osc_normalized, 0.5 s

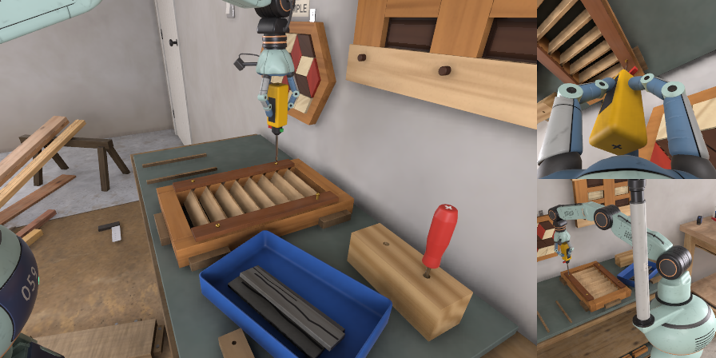R 637 239 989, 0 -4 -100, 87 49 -2, 32, tips 0 -26 145, 19 1 141, -12 23 142. Base. Camera 268 -468 1207, 39 79 -47, 90 -44 0

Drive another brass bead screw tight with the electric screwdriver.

[-0.002, 0.001, -0.062, 0.000, 0.000, 0.000, 0.76, 0.000, 0.000, 0.000, 0.000, 0.000, 0.000, 0.000, 0.003, -0.001, 0.000, 0.000, 0.000]
